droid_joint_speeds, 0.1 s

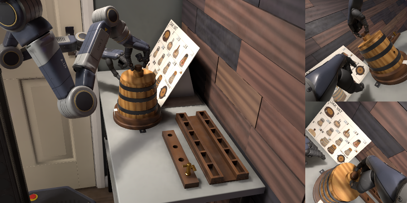R joints 26 33 -64 117 11 -94 33, 444 -45 217, 6 2 -100, 96 26 6, 19, tips 15 23 124, 15 71 125, 7 43 73, -10 40 64, -22 40 58. L joints 24 -22 -9 110 65 -52 -78, 415 109 117, 47 -33 -82, -67 47 -58, 37, tips 15 -11 125, 15 -83 125, 6 -43 74, -10 -40 66, -22 -39 60. Torso joints 708. Base. Camera 236 -1140 703, 21 84 -50, 97 -22 3

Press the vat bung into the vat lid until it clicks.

[0.00, 0.01, 0.01, 0.02, 0.01, -0.02, 0.00, 0.80, 0.000, 0.000, 0.000, 0.000, 0.000, 0.000, 0.000, 0.000, 0.000, 0.000, 0.000, 0.000, 0.000, 0.000, 0.000, 0.00, 0.00, 0.00, 0.00, 0.00, 0.00, 0.00, 0.61, 0.000, 0.000, 0.000, 0.000, 0.000, 0.000, 0.000, 0.000, 0.000, 0.000, 0.000, 0.000, 0.000, 0.000, 0.000, 0.000, 0.000, 0.000, 0.00]
